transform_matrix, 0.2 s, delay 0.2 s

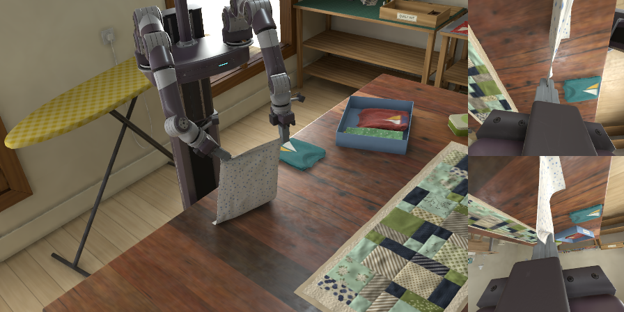R 535 -118 304, 8 67 -74, -100 4 -8, 4. L 544 116 297, 0 6 -100, -100 4 0, 2. Base. Camera 1784 -618 1214, -76 32 -56, 44 89 -9
right matrix: 0.021 -0.996 0.082 0.535 -0.745 0.040 0.666 -0.118 -0.667 -0.075 -0.742 0.304; gripper: 0.004
left matrix: -0.045 -0.999 0.001 0.544 -0.997 0.045 0.063 0.116 -0.063 0.002 -0.998 0.297; gripper: 0.002
base: 0.000 0.000 0.000

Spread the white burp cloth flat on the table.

right matrix: 0.021 -0.995 0.095 0.570 -0.754 0.047 0.655 -0.121 -0.657 -0.085 -0.749 0.277; gripper: 0.000
left matrix: -0.045 -0.999 0.006 0.579 -0.997 0.045 0.065 0.115 -0.065 -0.003 -0.998 0.270; gripper: 0.003
